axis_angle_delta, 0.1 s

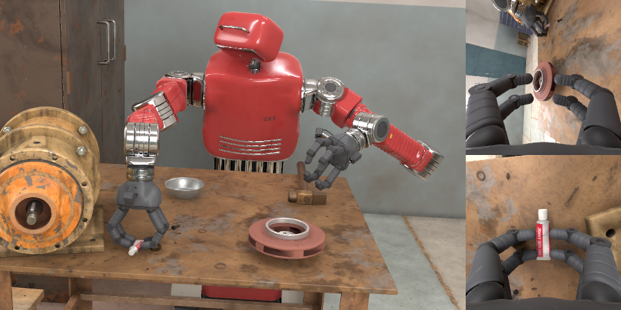R 878 -236 1, 16 -1 -99, -6 -100 0, 19, tips 18 -18 131, 18 17 130, -18 17 130, -18 -17 130. L 697 144 133, 63 -68 -37, -48 4 -88, 30, tips 18 23 130, 18 -23 130, -18 -23 130, -18 23 130. Camera 2022 -14 561, -96 -2 -28, -4 100 5

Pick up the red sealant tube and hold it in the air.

right position: 0.0 0.0 0.0; gripper: 1.2; thumb: 0.0 0.3 0.0; index: 0.0 -0.5 0.0; middle: 0.0 -0.2 0.0; ring: 0.0 0.2 0.0
left position: 0.0 0.0 0.0; rotation: 0.29 -0.63 0.73 0.1; gripper: 2.9; index: 0.0 0.1 0.0; middle: 0.0 0.1 0.0; ring: 0.0 0.0 0.0
